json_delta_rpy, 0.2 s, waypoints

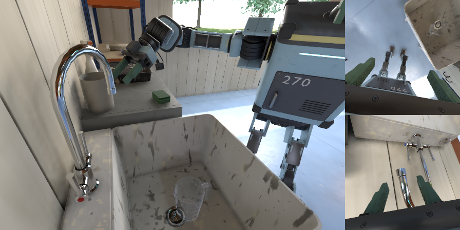R 540 -585 558, 79 -21 -57, 26 97 0, 59. L 365 -14 735, 0 0 -100, 0 -100 0, 110. Camera 920 -215 728, -77 -37 -52, -45 89 3

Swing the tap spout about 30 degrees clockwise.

{"right": {"position": {"x": 26.5, "y": -8.0, "z": -17.9}, "rotation": {"roll": -0.8, "pitch": -2.5, "yaw": -0.1}, "grip": 0.46}, "left": {"position": {"x": 0.2, "y": -0.1, "z": 0.0}}}
